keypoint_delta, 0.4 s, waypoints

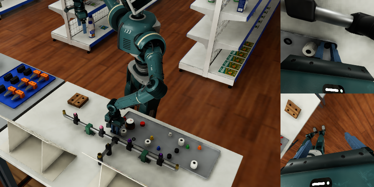R -381 901 1747, 0 100 0, -44 0 90, 110. L -135 1269 1153, 0 100 0, -86 0 52, 22. Base. Camera 2127, 1 65 76, 100 -1 0

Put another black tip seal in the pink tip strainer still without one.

R500501501500499499500500499 L499494500506500497498500503 B500500500
